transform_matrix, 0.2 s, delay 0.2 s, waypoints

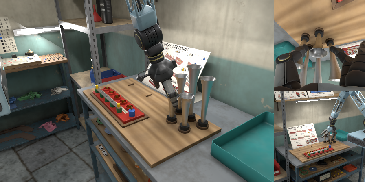R 730 -26 138, 30 -15 -94, 44 90 0, 72, tips 0 -49 176, 30 125 157, 0 46 178, -30 124 157. Base. Camera 210 -593 523, 48 77 -42, 84 -54 -4
matrix: -0.846 0.441 0.301 0.730 0.414 0.898 -0.151 -0.026 -0.337 -0.003 -0.942 0.138; gripper: 0.072; thumb: 0.000 -0.049 0.176; index: 0.030 0.125 0.157; middle: 0.000 0.046 0.178; ring: -0.030 0.124 0.157
base: 0.000 0.000 0.000

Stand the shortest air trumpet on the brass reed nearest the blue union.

matrix: -0.847 0.439 0.300 0.732 0.413 0.898 -0.151 -0.027 -0.336 -0.004 -0.942 0.135; middle: 0.000 0.045 0.178; ring: -0.030 0.125 0.157
